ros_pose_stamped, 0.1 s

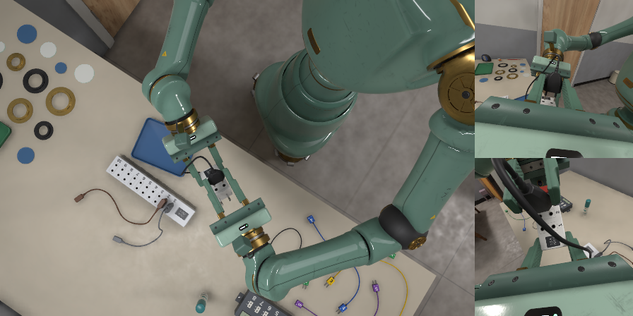R 475 201 249, -8 84 -53, 99 14 8, 44. L 462 220 328, 14 -98 -12, -99 -13 -7, 34. Camera 432 246 994, -3 -8 -100, -93 36 0
right_pose: {position: {x: 0.4753, y: 0.2010, z: 0.2492}, orientation: {x: -0.559, y: -0.673, z: -0.342, w: 0.343}}
right_gripper: {position: 0.0444}
left_pose: {position: {x: 0.4618, y: 0.2203, z: 0.3276}, orientation: {x: 0.546, y: -0.510, z: 0.517, w: 0.417}}
left_gripper: {position: 0.0338}

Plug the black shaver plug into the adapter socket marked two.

right_pose: {position: {x: 0.4752, y: 0.2010, z: 0.2493}, orientation: {x: -0.559, y: -0.673, z: -0.342, w: 0.343}}
right_gripper: {position: 0.0345}
left_pose: {position: {x: 0.4618, y: 0.2203, z: 0.3277}, orientation: {x: 0.546, y: -0.510, z: 0.517, w: 0.418}}
left_gripper: {position: 0.0239}
